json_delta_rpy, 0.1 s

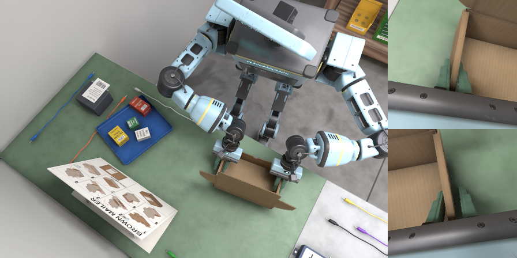R 560 -42 26, 54 -8 -84, 2 -99 11, 25. L 555 202 40, 58 1 -81, 2 -100 0, 10. Base. Camera 908 50 1232, -36 -20 -91, -40 92 -5

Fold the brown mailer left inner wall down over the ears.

{"left": {"position": {"x": 0.0, "y": 0.0, "z": -5.3}, "grip": 0.07}}
